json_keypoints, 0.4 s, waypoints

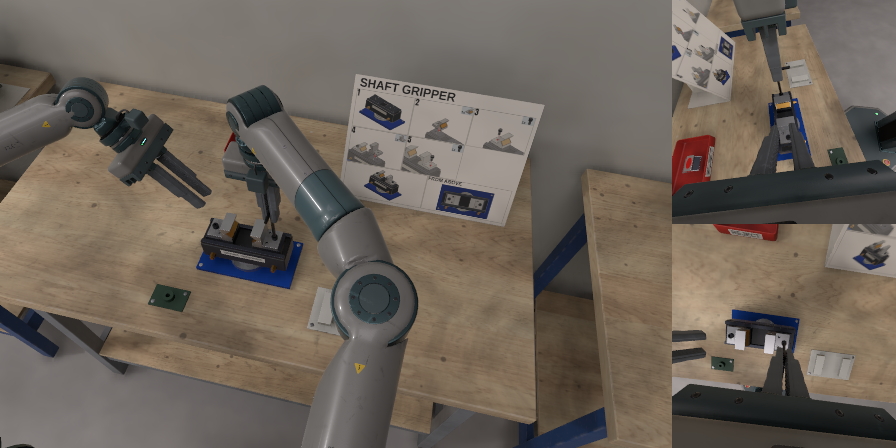R 642 166 197, 0 0 -100, 31 -95 0, 5. L 599 306 203, 18 -61 -77, -96 -29 0, 20. Base. Camera 249 -193 941, 49 27 -83, 51 -86 3
{"right": {"points": [642.1, 166.0, 316.6, 638.2, 177.7, 196.6, 646.0, 153.7, 196.7]}, "left": {"points": [577.6, 378.3, 295.7, 580.5, 300.0, 202.8, 618.3, 311.3, 202.8]}, "base": [0.0, 0.0, 0.000]}

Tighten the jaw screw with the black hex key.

{"right": {"points": [642.7, 166.2, 310.8, 639.2, 175.0, 190.8, 645.9, 156.2, 190.9]}, "left": {"points": [577.6, 378.4, 295.6, 580.5, 300.0, 202.7, 618.4, 311.4, 202.7]}, "base": [0.0, 0.1, 0.000]}
